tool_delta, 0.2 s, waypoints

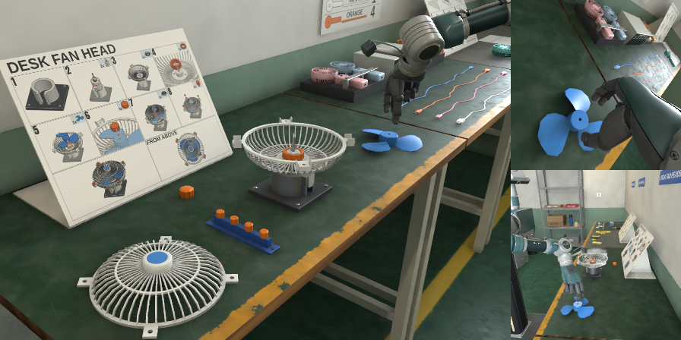R 333 398 1154, 0 100 1, 9 -1 100, 58, tips 15 10 124, 24 83 125, 6 83 125, -10 40 66, -22 39 60. Base. Camera 478, 1 43 90, 100 -2 0

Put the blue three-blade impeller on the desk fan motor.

R500499502500501500499t500500500i500500500m501500500r500500500l500500500 B500500500
